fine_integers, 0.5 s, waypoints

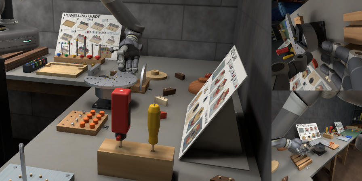R 386 418 106, 37 -77 -52, -1 56 -83, 17, tips 0 -21 176, 30 19 178, 0 19 179, -30 19 178. Camera 1241 -630 478, -57 76 -33, 80 61 3
38647,41835,10647,-2720,24694,-13124,1717,0,-2139,17609,3034,1919,17800,0,1908,17860,-3034,1942,17816

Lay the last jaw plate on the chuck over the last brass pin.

38429,42866,11050,3900,30133,-7106,1692,0,-2167,17618,3034,1906,17804,0,1898,17864,-3034,1933,17820
